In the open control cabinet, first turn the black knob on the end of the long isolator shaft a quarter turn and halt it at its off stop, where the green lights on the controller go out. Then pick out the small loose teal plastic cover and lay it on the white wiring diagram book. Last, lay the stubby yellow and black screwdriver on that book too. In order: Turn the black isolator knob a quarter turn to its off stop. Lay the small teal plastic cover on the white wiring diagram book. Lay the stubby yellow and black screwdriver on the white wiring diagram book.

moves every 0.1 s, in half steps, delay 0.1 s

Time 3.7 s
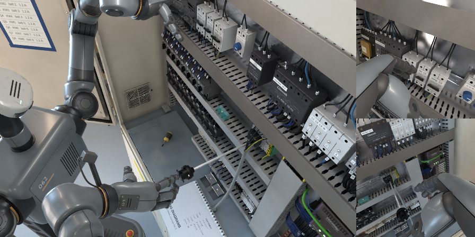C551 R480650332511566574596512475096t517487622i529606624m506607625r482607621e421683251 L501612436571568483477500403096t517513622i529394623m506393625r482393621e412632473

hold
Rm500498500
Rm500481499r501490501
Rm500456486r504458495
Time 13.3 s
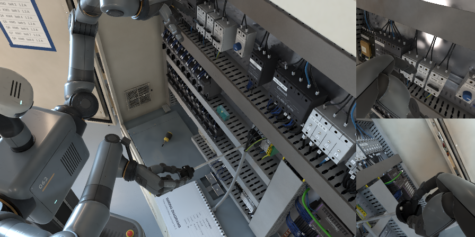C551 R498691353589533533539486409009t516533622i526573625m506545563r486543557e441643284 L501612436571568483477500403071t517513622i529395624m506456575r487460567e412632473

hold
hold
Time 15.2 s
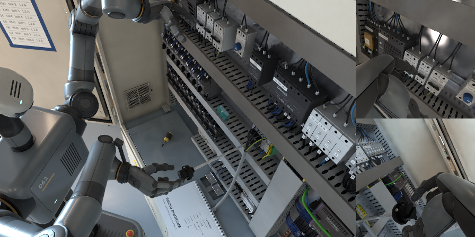C551 R492689351588534533541482410032t517514623i527580625m506544575r487541566e437636284 L502614436575564483485491402066t517510623i528400625m506456575r487460567e413632473

R473542444486498529500e456460470 L514538485462472488500t500489502i500507501r500500499e497496497
R486532459490498522500e472486472 L511526490475482492500t501475501i499520501m500500498r500500498e497498497
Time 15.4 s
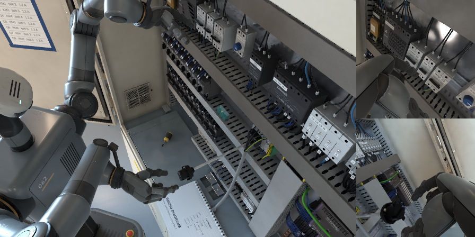C551 R487693344583544533544483412036t517510624i527583625m506544575r487541567e430627281 L503619434580557481496474404057t517504624i528405626m506456574r487460566e414632473

R496514483 L503508495t500499500i500501500m500500501r500499500e515510506
L501500498498500499500t500489500i499511500m500500499r500500499e529518509
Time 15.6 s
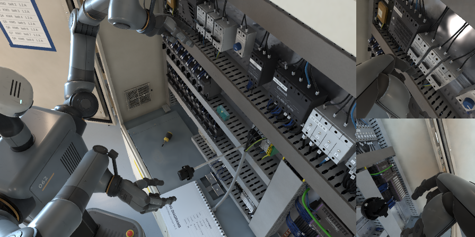C551 R485696341580550532545483412039t516508623i527584625m506544575r487541567e429627279 L504621433582554482500468405047t517497625i527410627m506456574r487460566e414632473

R498512491496500507500 L506514500488492497500t499513498i501488498m500500501r500500502e529518509
R493528471489500518500 L512532493471480491500m500500501
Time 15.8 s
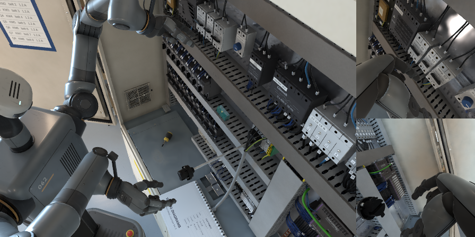C551 R485697340580552532546484413040t516508623i527585625m506544575r487541567e428627278 L504621433583553482501466406040t517492625i527415627m506456574r487460565e418635474

R492534461488498522500 L517542482461472484500
R491526465491498518500 L517546473459470483500
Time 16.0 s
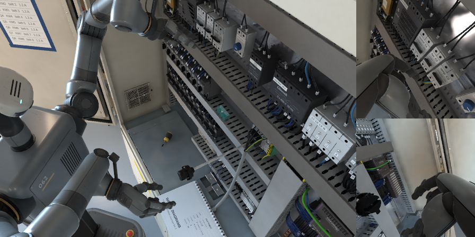C551 R484700338577557530547483413040t516508623i527585625m506544575r487541567e427627277 L506624433585549482506457410049t517498624i528409626m506456574r487460566e420636475

R491514479495498511500 L517548473459470483500
L518550480459470483500
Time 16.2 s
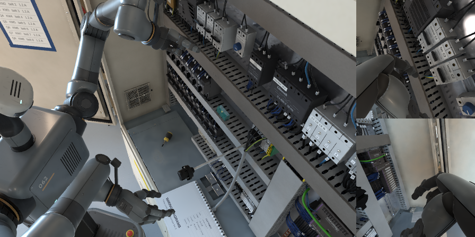C551 R483703333571564529549484414040t516508623i527585625m506544575r487541567e424627272 L509630429591538487513440421055t516502624i528406625m506456575r487460567e423638475

R499500502 L519550482457470483500
L519550482457470483500
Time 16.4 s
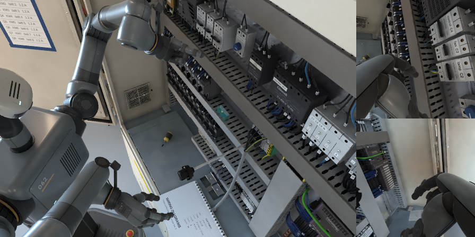C551 R482704333571565529549484414040t516508623i527585625m506544575r487541567e424627272 L510634427594532490516431430055t516502624i528406625m506456575r487460567e424639476

L516550477457470483500
L515548473458470485500
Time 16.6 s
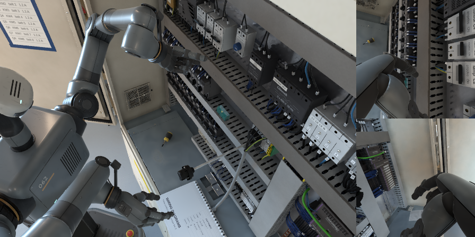C551 R483704333571565529549484415040t516508623i527585625m506544575r487541567e424627272 L513639426597524497518419444055t516503624i528405625m506456575r487460567e426639476

L517548475456470485500
L516548479456470485500
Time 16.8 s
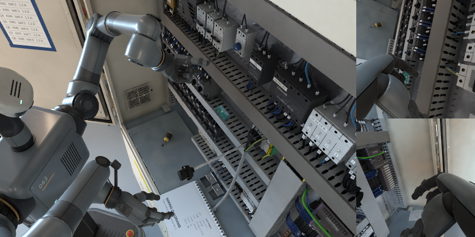C551 R483704333571565529549484415040t516508623i527585625m506544575r487541567e424627272 L515644423598518505519411459055t516503624i528405625m506456575r487460567e426638475

L515546481456472487500
L515544483454472486500
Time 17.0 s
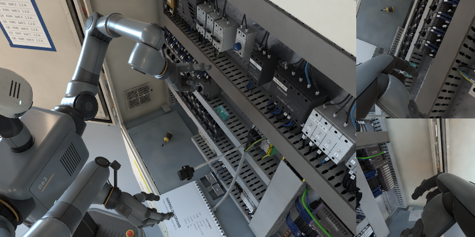C551 R483704333571565529549484414040t516508623i527585625m506544575r487541567e424627272 L517651421598513515516403480055t516503624i528405625m506456575r487460567e426636473

L513542483454472486500
L510542484455472488500
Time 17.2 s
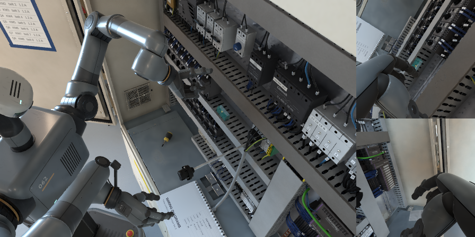C551 R483704333571565529549484414040t516508623i527585625m506544575r487541567e424627272 L518654420597511522513401494055t516503624i528405625m506456575r487460567e427636473

L510540486455474490500
L509538488453474490500
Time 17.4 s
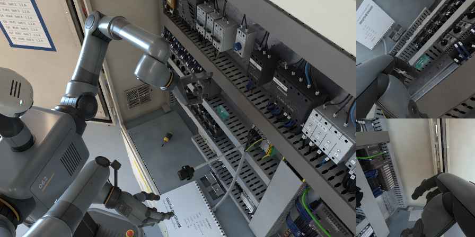C551 R483704333571565529549484414040t516508623i527585625m506544575r487541567e424627272 L519659418595511530507401512055t516503624i528405625m506456575r487460567e427636472

L511536490453474492500
L510536494453474492500
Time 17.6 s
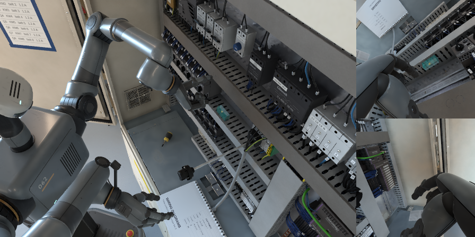C551 R483704333571565529549484414040t516508623i527585625m506544575r487541567e424627272 L520664417591514539500406534055t516503624i528405625m506456575r487460567e429638473

L508534494453476492500
L507530496451476491500e546608537
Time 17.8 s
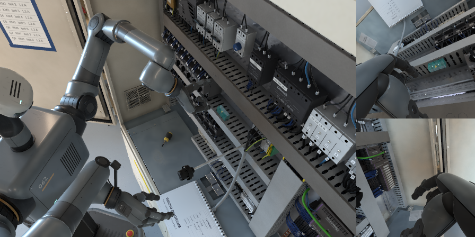C551 R483704333571565529549484414040t516508623i527585625m506544575r487541567e424627272 L521667417588517544495411546055t516503624i528405625m506456575r487460567e430639474

L507528498451476491500
L507530504452476494500
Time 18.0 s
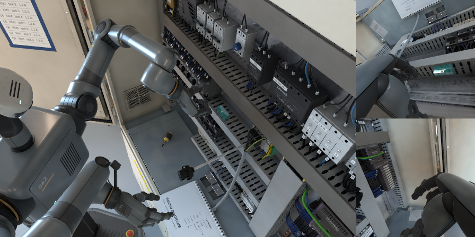C551 R482704333571565529549484414040t516508623i527585625m506544575r487541567e424627272 L522672416584525549485425564055t516503624i528405625m506456575r487460567e437657480

L505528505452476494500
L503526505453476492500
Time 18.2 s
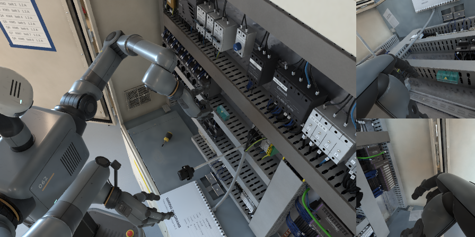C551 R483704333571565529549484415040t516508623i527585625m506544575r487541567e424627272 L523675417581530550479434572055t516503624i528405625m506456575r487460567e438662480

L503526505453474492500
L505526505453474492500
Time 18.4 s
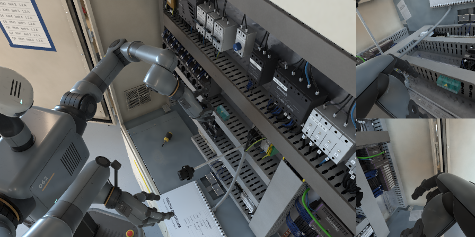C551 R483704333571565529549484415040t516508623i527585625m506544575r487541567e424627272 L523679418576539552468453582055t516503624i528405625m506456575r487460567e438676482

L507526506453476492500e492586498
L509528506454476492500e491584494
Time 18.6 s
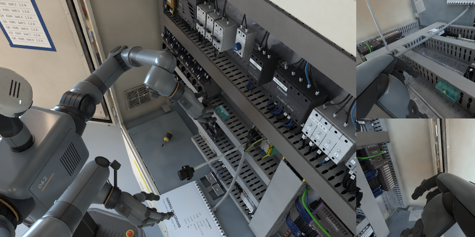C551 R483704333571565529549484415040t516508623i527585625m506544575r487541567e424627272 L524682418573546551459470586055t516503624i528405625m506456575r487460567e437685482

L507526504458476493500
L506522500465478493500
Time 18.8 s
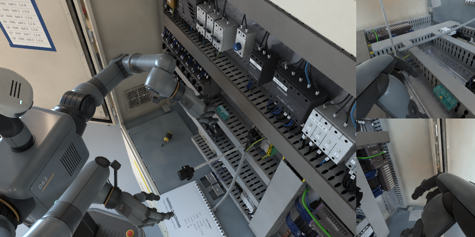C551 R483704333571565529549484415040t516508623i527585625m506544575r487541567e424627272 L525685419569553549450485585055t516503624i528405625m506456575r487460567e436693481

L504516499474482495500
L503512497482488497500
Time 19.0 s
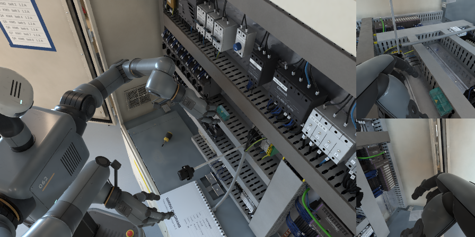C551 R483704333571565529549484415040t516508623i527585625m506544575r487541567e424627272 L525688419567557548443497582055t516503624i528405625m506456575r487460567e435696480

L502508499490494497500
hold
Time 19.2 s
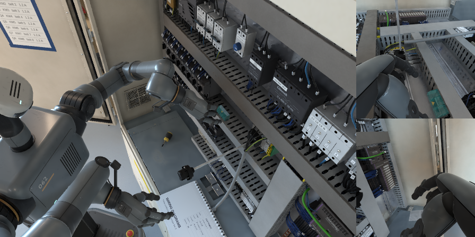C551 R483704333571565529549484414040t516508623i527585625m506544575r487541567e424627272 L525689419566559547441501580055t516503624i528405625m506456575r487460567e435697480

hold
L501500498500500500500
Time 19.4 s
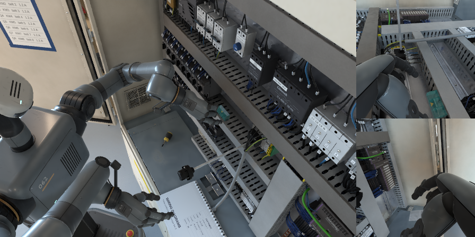C551 R483704333571565529549484414040t516508623i527585625m506544575r487541567e424628272 L526689419566559547440503580055t516503624i528405625m506456575r487460567e435698480

hold
L500500500t500499500
